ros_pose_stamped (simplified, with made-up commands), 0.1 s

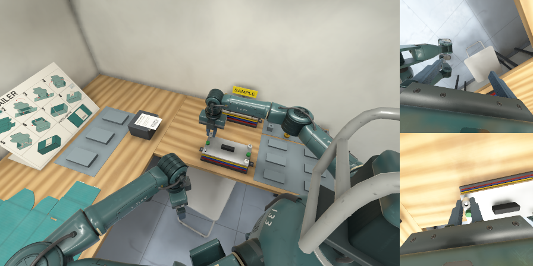R 574 -27 941, -1 0 -100, -65 -76 0, 18. L 320 221 998, 0 0 -100, 100 -10 0, 110. Base. Camera 67 263 1654, 58 -26 -77, -39 -92 2
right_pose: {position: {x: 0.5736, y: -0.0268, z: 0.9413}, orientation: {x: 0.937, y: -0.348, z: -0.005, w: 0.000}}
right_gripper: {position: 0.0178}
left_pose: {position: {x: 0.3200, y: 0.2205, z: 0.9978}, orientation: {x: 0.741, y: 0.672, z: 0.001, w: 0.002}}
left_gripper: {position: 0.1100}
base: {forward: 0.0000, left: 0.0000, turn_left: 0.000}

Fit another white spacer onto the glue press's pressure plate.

right_pose: {position: {x: 0.5736, y: -0.0262, z: 0.9354}, orientation: {x: 0.937, y: -0.348, z: -0.004, w: 0.000}}
right_gripper: {position: 0.0127}
base: {forward: 0.0000, left: 0.0001, turn_left: 0.000}
